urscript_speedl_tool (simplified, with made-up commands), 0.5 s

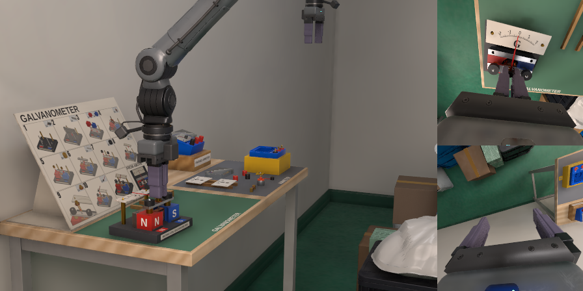R 362 25 2382, 0 100 0, -50 0 -87, 94. L -135 355 1356, 0 100 0, 45 0 89, 11. Base. Camera 452, 0 18 98, 100 -1 0

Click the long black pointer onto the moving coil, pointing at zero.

right: speedl(in_tool([0.000, 0.000, 0.000, 0.00, 0.00, 0.00]), a=5)
right: rq_move(0)
left: speedl(in_tool([0.001, 0.001, 0.006, 0.00, 0.00, 0.00]), a=5)
left: rq_move(255)
set_base([0.000, 0.000, 0.000])
